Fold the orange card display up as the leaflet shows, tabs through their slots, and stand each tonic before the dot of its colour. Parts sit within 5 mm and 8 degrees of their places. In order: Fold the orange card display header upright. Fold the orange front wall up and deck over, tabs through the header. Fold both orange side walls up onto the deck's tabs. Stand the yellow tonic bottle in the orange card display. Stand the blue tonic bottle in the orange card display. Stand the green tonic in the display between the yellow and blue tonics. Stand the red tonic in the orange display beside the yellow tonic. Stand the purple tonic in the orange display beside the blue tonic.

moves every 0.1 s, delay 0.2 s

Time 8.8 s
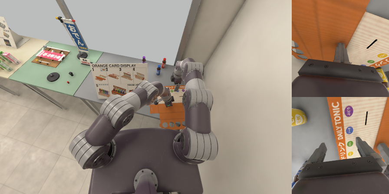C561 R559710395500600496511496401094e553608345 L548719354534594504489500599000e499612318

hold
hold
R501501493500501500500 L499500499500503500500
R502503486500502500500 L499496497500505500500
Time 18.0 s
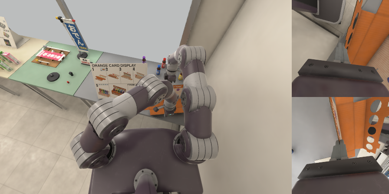C561 R542687375502597477509476403001e543582339 L534700328500600495490505599002e503586305

L498514517520500501500
L499519508520500501540
L500522502518500502525
L500523501517500501519
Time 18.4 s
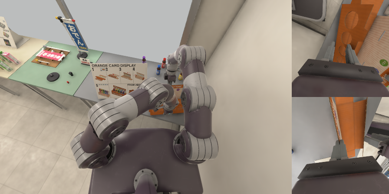C561 R542687375502597476509476403001e542582339 L533705335498598520491480598047e504589302

L500520505515500500500
L499515508512500500497
L499506509
L498496510500500500500
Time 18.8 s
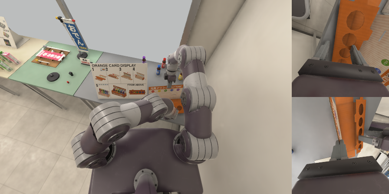C561 R542687375502597476509476403001e542582339 L534714337496591542491458590065e505601295

L498487513494500500500
L498484516489500500500
L498485522489500499500
L497490526490500498497
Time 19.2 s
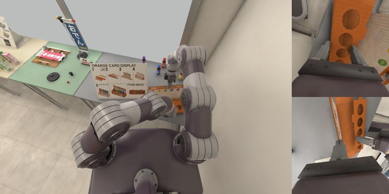C561 R542686376502597477509477403001e542582339 L533711343496593536491464593065e505599300

L497494525492500499500
L498497520495499500500
L499499511
hold
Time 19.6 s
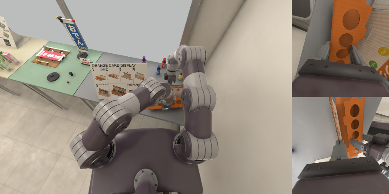C561 R542687375502597477509477403001e542582339 L532708351498597525491475596062e504595308

hold
hold
hold
hold
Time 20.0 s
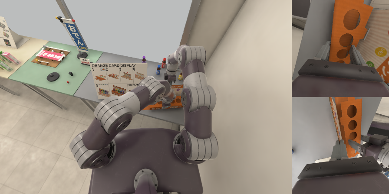C561 R542686375502597477509477403001e543582339 L532708353497597524491476597062e503596310

L499500502
L499501504
hold
hold
hold
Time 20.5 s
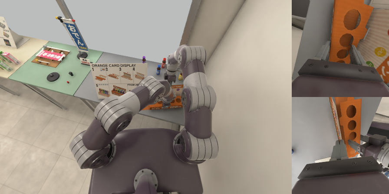C561 R542686375502597477509477403001e542582339 L532708353497597524490476597062e503596311

R500506494500500500500
R500506493502500500500
R500506492502499500500
R500506491502499500500
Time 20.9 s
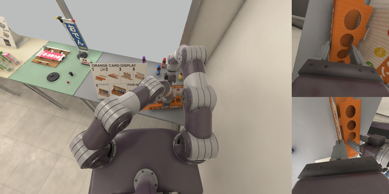C561 R542686375502597478508478403001e543582339 L532708353497597524490476597062e503597311

R500506491503500500500
R501506490504500500500
R501506489504499501500
R501506488505499501500
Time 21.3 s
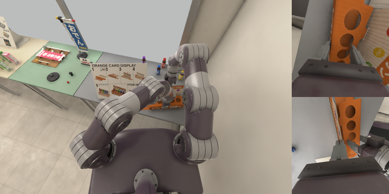C561 R543686373502599483509483402001e543578337 L532708354497597524490476597062e503597311

R501506488506500501500
R501506487506500501500
R501507487506499501500
R501507488506499501500
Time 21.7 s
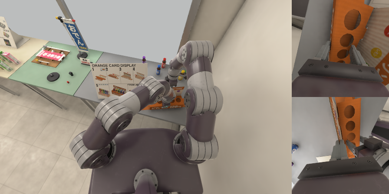C561 R543686370501600493509493401001e543573334 L532708354497597524490476597062e503597311

hold
R500507495500500500500
hold
hold
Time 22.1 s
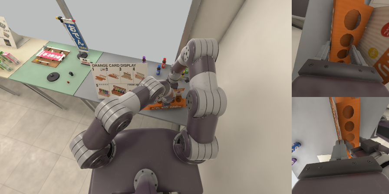C560 R543686367500600501509501400001e544569331 L532708354497597524490476596062e503597311

R500506497499499500513 L499495498498500499506
R500504497499499500524 L498489495497499499504
R500498498 L491481490499494499500
R500489498500501500505 L483477485501487499493
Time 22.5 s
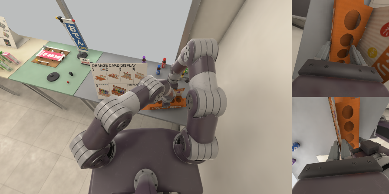C561 R543687366500600500509500400025e544569330 L532707353498597522490477597062e503596311

R501480496500502500500 L471483486499478498500
R506474495500505500497 L462492491497471496488
R523481494500516500500 L458498495496468496500
R539492491500528500495 L458500496496467496488
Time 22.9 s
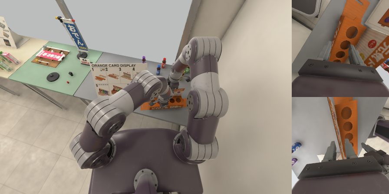C561 R544681366500600500507500400030e544566328 L523699348496598521466479592043e499586308

R548498488500533500500 L458500495496467496500
R549499486500534500497 L459499495496467496488
R548500486500535499500 L459500494496467496500
R545504487500535499493 L460504495496468496491
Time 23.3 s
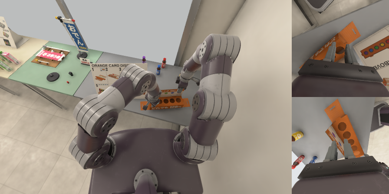C561 R561678362499600500468499405021e553562324 L505699346494599512426488566019e490582311

R541514488500534499500 L465514496496469496500
R537526489500534499494 L470526497496469497491
R533537491500533499500 L475538499496469497500
R528544492500532500495 L480542500497472496500
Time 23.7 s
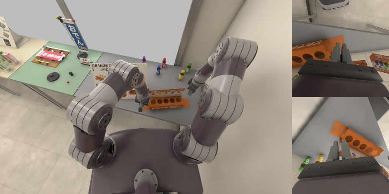C561 R579682357499600500425500433005e565564322 L490703344497600504403496524000e480581316

R523549493500529500500 L488527499499482498500
R519550495500525499500 L496509499500494499500
R514552496501520499500
R509550497501515499500
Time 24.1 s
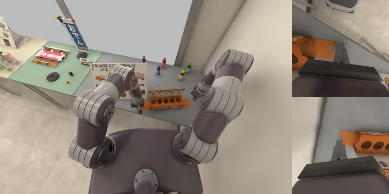C561 R591704354499600499403499477000e578583328 L483717344500600500400500491000e475594323

R504532498501508499500 L499499499
hold
hold
R499499499
